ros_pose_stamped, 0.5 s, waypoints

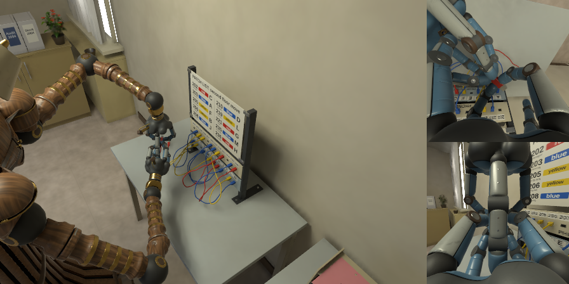R 628 241 1026, 45 84 31, 73 -14 -67, 3, tips 0 -11 177, 11 0 177, 0 11 177, -12 1 178. L 642 267 1029, 7 15 -99, -88 47 1, 9, tips 0 15 161, 116 0 177, -1 -14 161, -116 0 177. Base. Camera 374 -921 2049, 33 68 -65, 91 -42 2
right_pose: {position: {x: 0.6283, y: 0.2413, z: 1.0264}, orientation: {x: -0.580, y: -0.088, z: -0.484, w: 0.649}}
right_gripper: {position: 0.0029}
right_thumb: {thumb_x: 0.0000, thumb_y: -0.0113, thumb_z: 0.1772}
right_index: {index_x: 0.0115, index_y: -0.0003, index_z: 0.1772}
right_middle: {middle_x: -0.0001, middle_y: 0.0112, middle_z: 0.1773}
right_ring: {ring_x: -0.0118, ring_y: 0.0005, ring_z: 0.1776}
left_pose: {position: {x: 0.6418, y: 0.2674, z: 1.0292}, orientation: {x: -0.512, y: 0.855, z: 0.046, w: 0.071}}
left_gripper: {position: 0.0093}
left_thumb: {thumb_x: 0.0000, thumb_y: 0.0149, thumb_z: 0.1615}
left_index: {index_x: 0.1163, index_y: -0.0003, index_z: 0.1768}
left_middle: {middle_x: -0.0009, middle_y: -0.0141, middle_z: 0.1614}
left_ring: {ring_x: -0.1157, ring_y: -0.0001, ring_z: 0.1769}
base: {forward: 0.0000, left: 0.0000, turn_left: 0.000}

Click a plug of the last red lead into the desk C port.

right_pose: {position: {x: 0.6288, y: 0.2432, z: 1.0265}, orientation: {x: -0.580, y: -0.088, z: -0.484, w: 0.649}}
right_gripper: {position: 0.0000}
right_thumb: {thumb_x: 0.0000, thumb_y: -0.0017, thumb_z: 0.1717}
right_index: {index_x: -0.0041, index_y: -0.0004, index_z: 0.1678}
right_middle: {middle_x: -0.0001, middle_y: -0.0045, middle_z: 0.1680}
right_ring: {ring_x: 0.0053, ring_y: 0.0004, ring_z: 0.1678}
left_pose: {position: {x: 0.6403, y: 0.2653, z: 1.0299}, orientation: {x: -0.513, y: 0.856, z: -0.031, w: -0.051}}
left_gripper: {position: 0.0126}
left_thumb: {thumb_x: 0.0000, thumb_y: 0.0171, thumb_z: 0.1615}
left_index: {index_x: 0.1166, index_y: -0.0003, index_z: 0.1769}
left_middle: {middle_x: -0.0010, middle_y: -0.0151, middle_z: 0.1614}
left_ring: {ring_x: -0.1161, ring_y: -0.0001, ring_z: 0.1761}
base: {forward: -0.0001, left: 0.0000, turn_left: 0.000}
